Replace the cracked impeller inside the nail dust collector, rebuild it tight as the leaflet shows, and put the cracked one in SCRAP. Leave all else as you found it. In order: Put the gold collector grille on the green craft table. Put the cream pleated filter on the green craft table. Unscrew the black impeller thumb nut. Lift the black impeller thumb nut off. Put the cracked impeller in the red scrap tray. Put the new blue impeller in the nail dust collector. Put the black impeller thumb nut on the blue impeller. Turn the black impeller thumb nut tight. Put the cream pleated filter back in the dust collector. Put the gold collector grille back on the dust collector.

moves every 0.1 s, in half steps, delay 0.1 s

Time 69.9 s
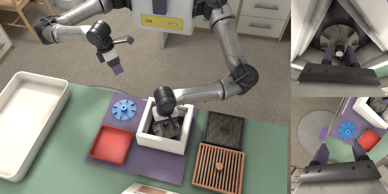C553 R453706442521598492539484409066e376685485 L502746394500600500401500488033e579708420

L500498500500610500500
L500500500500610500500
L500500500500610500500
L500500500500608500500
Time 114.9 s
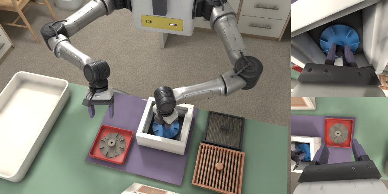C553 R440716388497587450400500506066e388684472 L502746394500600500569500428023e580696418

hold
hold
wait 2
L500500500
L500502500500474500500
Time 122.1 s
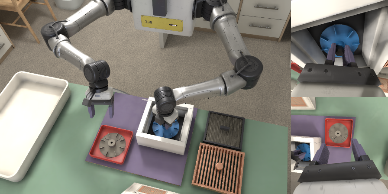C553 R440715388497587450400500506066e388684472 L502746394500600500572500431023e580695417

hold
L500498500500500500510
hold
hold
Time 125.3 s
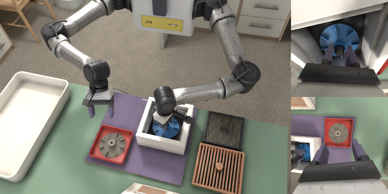C553 R440716388497587450400500506066e388684472 L502746394500600500447500415033e580704419

L500500500500438500500
L500500500500478500500
hold
L500500500500500500468
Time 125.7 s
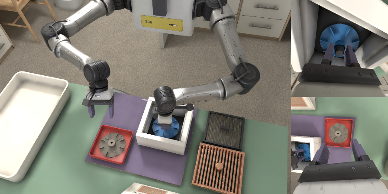C553 R440715388497587450400500506066e388684472 L502746394500600500493500400033e580706419

hold
hold
hold
hold
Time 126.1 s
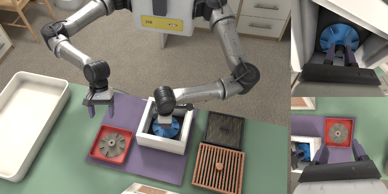C553 R440716388497587450400500506066e388684472 L502746394500600500493500400024e580706419

hold
L500500500500508500500
L500500500500548500500
L500500500500588500500
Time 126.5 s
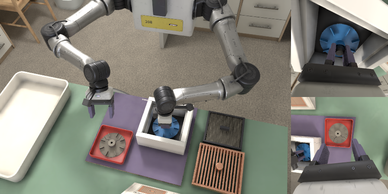C553 R440716388497587450400500506066e388684472 L502746394500600500491500400023e580706419

L500500500500606500500
L500500500501610498500
L500500500501610498500
L500500500500610500500
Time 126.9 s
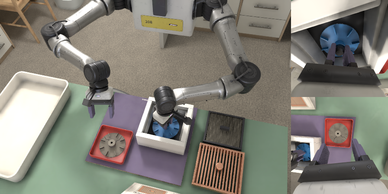C553 R440716388497587450400500506066e388684472 L502746394500600500426500433023e580704419

L500500500500610500500
L500500500500608500500
L500500500500610500500
L500500500500610500500
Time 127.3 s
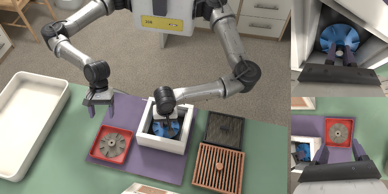C553 R441716388497587450400500506066e388684472 L502746394500600500401500510023e580702418

L498500499500608500500
L498500499500610500500
L498500499500610500500e503484499
L498500499500610500500
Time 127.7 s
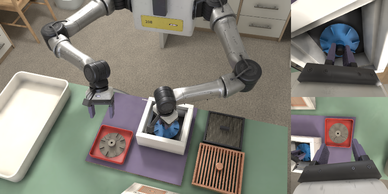C553 R441716388497587450400500506066e388684472 L502746394500600500441500581023e580700418

L498500499500610500500
L498500499500610500500
L498500499500610500500
L497500501500610500500
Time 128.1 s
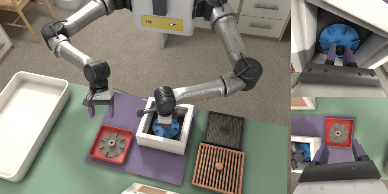C553 R441716388497587450400500506066e388684472 L502746394500600500521500598023e580698418

L497498501500610500500
L499498502500610500500
L499498502500610500500
L499498502500610500500
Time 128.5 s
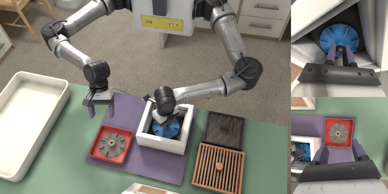C553 R440716388497587450400500506066e388684472 L502746394500600500587500550023e581697418

L499498502500608500500
L499498502501608498500
L499498502501610498500
L499498502500604500500
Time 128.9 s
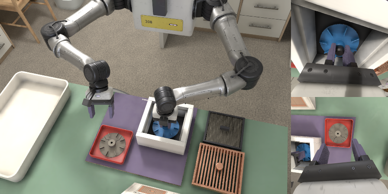C553 R440715388497587450400500506066e388684472 L502746394500600500595500470023e580696417

L499498502500564500500
hold
hold
hold
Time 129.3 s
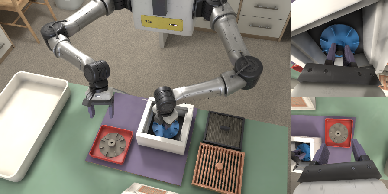C553 R440715388497587450400500506066e388684472 L502746394500600500569500428023e580695417

L500498500500500500510
hold
hold
hold
hold
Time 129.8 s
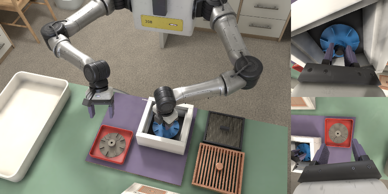C553 R440715388497587450400500506066e388684472 L502746394500600500569500428033e580695417

hold
L500500500500476500500
L500500500500434500500
L500500500500406500500e498498499
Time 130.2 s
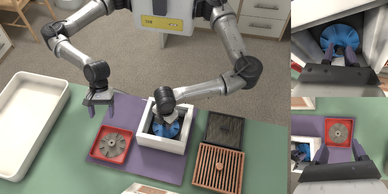C553 R440716388497587450400500506066e388684472 L502745394500600500579500439033e580695417

L502500501500398500500
L500500500500396500500
L500502500500396500500
L500500500500396500500
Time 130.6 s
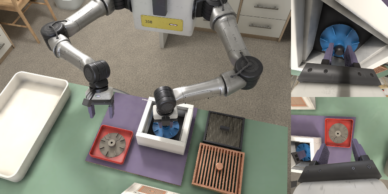C553 R440716388497587450400500506066e388684472 L502745394500600500599500512033e580696417

L500500500500394500500
L500500500500396500500
L500500500500396500500
L500500500500396500500
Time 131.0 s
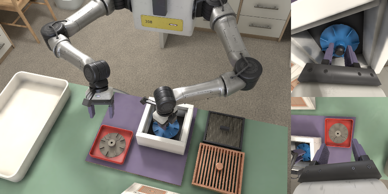C553 R440716388497587450400500506066e388684472 L502746394500600500561500579033e580697418

L500500500500396500500
L500500500500396500500
L500500500500396500500e502500501
L500500500500396500500
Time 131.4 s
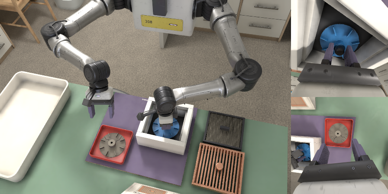C553 R440716388497587450400500506066e388684472 L502746394500600500486500599033e580699418

L500500500500396500500
L500502500500396500500
L500500500500396500500
L500500500500396500500
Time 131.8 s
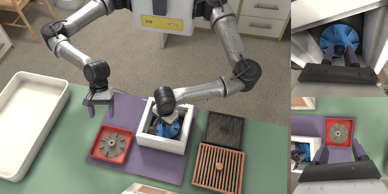C553 R440716388497587450400500506066e388684472 L502746394500600500419500559033e580700418

L500500500500396500500
L499500502500398500500
L499500502500396500500
L500500500500396500500
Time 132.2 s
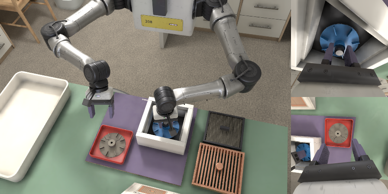C553 R440716388497587450400500506066e388684472 L502745394500600500401500484033e580702418

L500500500501396498500
L500500500501420498500
L500500500500462500500
hold
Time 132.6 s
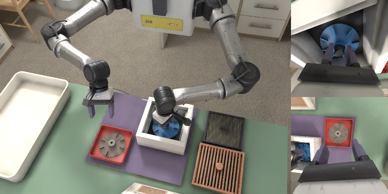C553 R440715388497587450400500506066e388684472 L502746394500600500432500427033e580704419

hold
L500500500500500500467
hold
hold
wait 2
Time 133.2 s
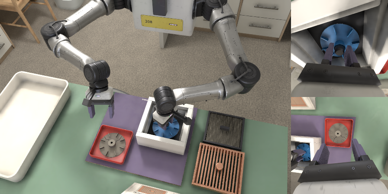C553 R440716388497587450400500506066e388684472 L502746394500600500433500426029e580705419

hold
hold
hold
L500500500500524500500e501490498
L500500500500564500500
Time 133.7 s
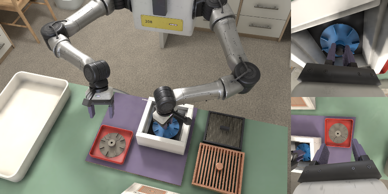C553 R440715388497587450400500506066e388684472 L502746394500600500433500426023e580705419

L500500500500592500500
L500500500500600500500
L500500500500600500500
L500500500500600500500
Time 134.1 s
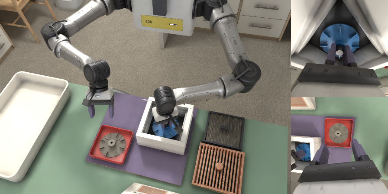C553 R441716388497587450400500506066e388684472 L502746394500600500402500478022e580702418

L500500500500600500500
L500500500500600500500
L498500499500600500500
L498500499500600500500
